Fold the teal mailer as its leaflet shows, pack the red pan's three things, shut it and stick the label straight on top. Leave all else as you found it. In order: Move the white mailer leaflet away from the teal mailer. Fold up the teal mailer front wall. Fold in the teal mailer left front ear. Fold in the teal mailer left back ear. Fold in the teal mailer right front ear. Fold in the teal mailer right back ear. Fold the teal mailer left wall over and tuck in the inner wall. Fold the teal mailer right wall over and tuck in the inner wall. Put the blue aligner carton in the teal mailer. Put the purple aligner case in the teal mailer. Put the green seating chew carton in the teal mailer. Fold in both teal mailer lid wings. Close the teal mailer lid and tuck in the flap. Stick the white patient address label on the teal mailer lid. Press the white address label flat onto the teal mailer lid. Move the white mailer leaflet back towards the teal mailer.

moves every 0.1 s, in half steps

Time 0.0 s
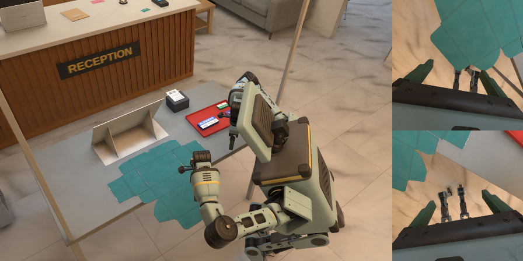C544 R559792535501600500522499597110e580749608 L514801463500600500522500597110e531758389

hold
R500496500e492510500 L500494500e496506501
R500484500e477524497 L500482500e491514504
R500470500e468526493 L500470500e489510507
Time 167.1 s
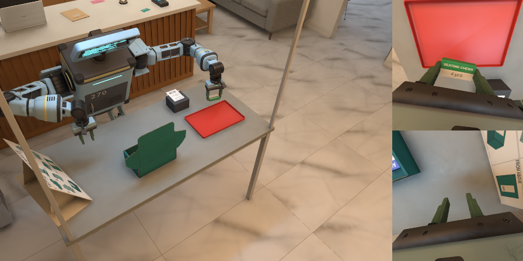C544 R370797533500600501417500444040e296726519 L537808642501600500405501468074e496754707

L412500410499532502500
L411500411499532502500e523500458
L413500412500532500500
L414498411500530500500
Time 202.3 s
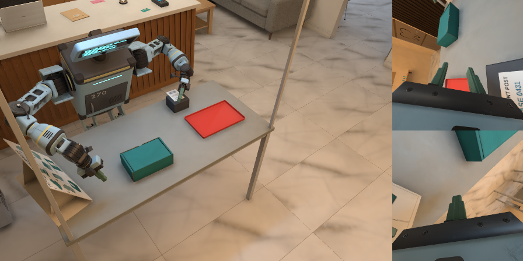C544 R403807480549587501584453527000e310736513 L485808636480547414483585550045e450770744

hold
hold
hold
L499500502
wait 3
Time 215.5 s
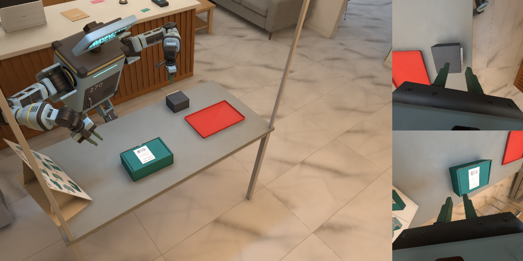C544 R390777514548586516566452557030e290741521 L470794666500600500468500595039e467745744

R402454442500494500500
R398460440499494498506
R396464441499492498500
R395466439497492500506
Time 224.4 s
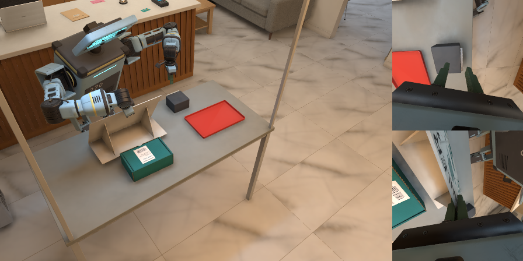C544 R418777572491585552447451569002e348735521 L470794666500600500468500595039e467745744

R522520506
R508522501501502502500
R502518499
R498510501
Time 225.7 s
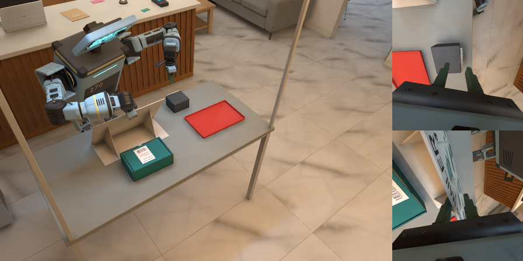C544 R420782572491584553448451570029e351738521 L470794666500600500468500595039e467745744

hold
hold
R507484492500500500506
R515456481e510472510
R521434471500500500506e514466515
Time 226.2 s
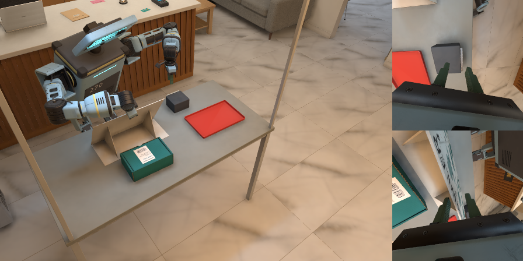C544 R421778570491584553448451570035e351735522 L470794666500600500468500595039e467745744

R524428469
R512434466
R488446461
R463456455
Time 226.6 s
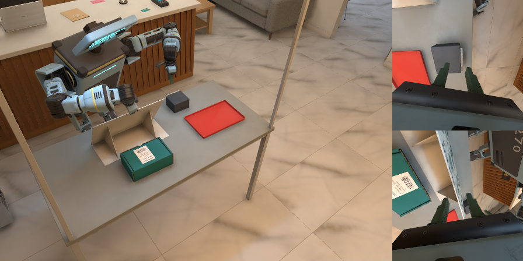C544 R423764562491584553448451570041e352730524 L470794666500600500468500595039e467745744

R444464450
R449476461500500500503
R474490482
hold
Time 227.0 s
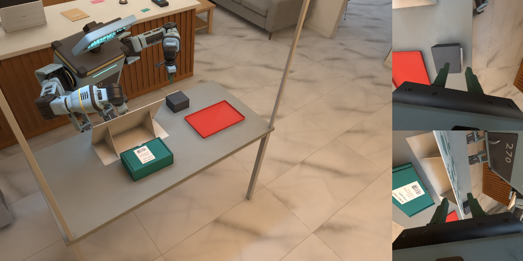C544 R414758555491584553448451570044e344730521 L470794666500600500468500595039e467745744

hold
hold
hold
hold
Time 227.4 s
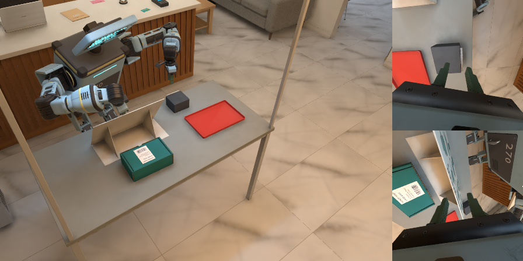C544 R414758555491584553448451570044e344730521 L470794666500600500468500595039e467745744

hold
hold
hold
hold
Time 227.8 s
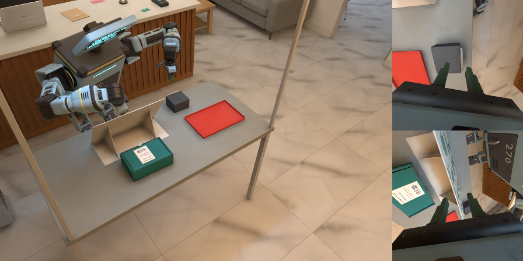C544 R414758555491584553448451570044e344730521 L470794666500600500468500595039e467745744

hold
hold
hold
hold
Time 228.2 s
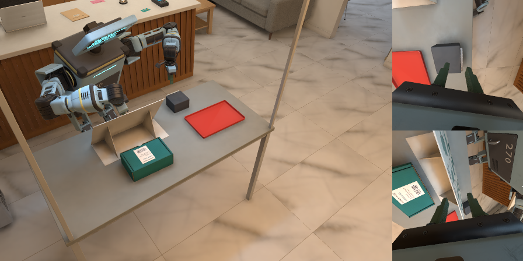C544 R414758555491584553448451570044e344730521 L470794666500600500468500595039e467745744

done
